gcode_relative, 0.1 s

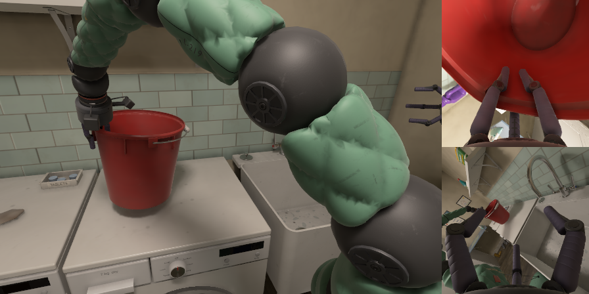R 494 -410 1217, 67 74 -7, 71 -66 -23, 102. L 599 582 1126, 37 12 -92, -45 -85 -29, 26. Camera -118 415 1393, 89 -24 -39, -26 -97 2

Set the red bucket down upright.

T1 G91 G1 X0.0 Y0.0 Z0.0 A0.0 B0.0 C0.0 S102.0
T2 G91 G1 X-6.1 Y14.4 Z-7.9 A0.4 B0.1 C3.8 S0.0
